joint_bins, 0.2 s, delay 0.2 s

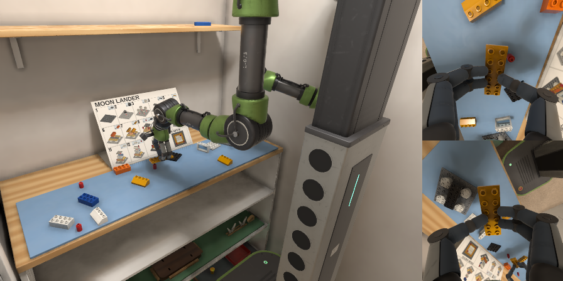R joints -29 -18 122 -32 -80 -126, 372 -124 171, 0 2 -100, -89 45 1, 15, tips 0 -16 130, 12 16 131, -12 16 131. L joints 8 -10 100 10 -51 163, 460 262 78, 0 1 -100, 100 -9 0, 14, tips 0 16 129, 12 -15 131, -12 -15 131. Torso joints 775. Base. Camera -391 725 626, 68 -58 -44, -64 -77 3

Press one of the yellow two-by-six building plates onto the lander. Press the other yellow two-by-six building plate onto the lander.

148 130 126 121 112 148 0 128 128 128 128 128 128 128 128 128 100 135 122 131 125 123 0 128 128 128 128 128 128 128 128 128 128 128 128 128
